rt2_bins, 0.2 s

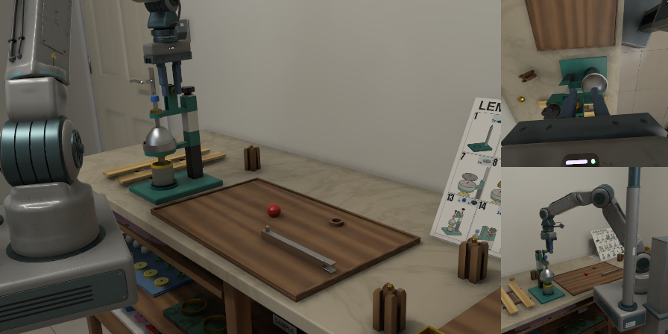R 384 410 278, 1 0 -100, -96 -28 -1, 26. Camera 77 -929 486, 34 89 -30, 93 -37 -6

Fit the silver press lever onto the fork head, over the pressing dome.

0 127 131 128 128 128 128 195
